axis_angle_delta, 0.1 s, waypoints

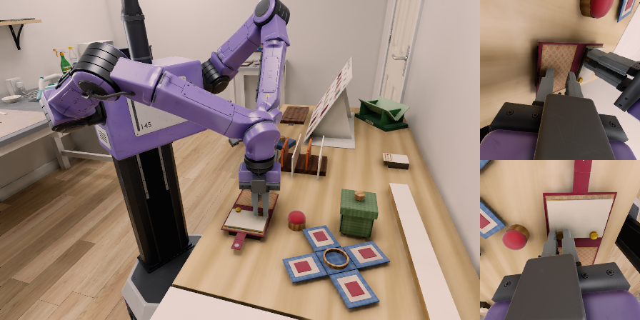R 532 28 848, -1 1 -100, -75 -67 0, 13. L 463 84 846, 35 -54 -77, 41 -65 64, 25. Base. Camera 961 -382 1303, -68 56 -47, 66 75 -5

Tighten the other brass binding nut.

right position: 0.1 0.0 0.0; rotation: -0.26 -0.87 0.43 0.1; gripper: 2.3
left position: 0.0 0.1 -0.5; rotation: 0.66 0.66 -0.36 1.1; gripper: 2.6
base: 0.0 0.0 0.0
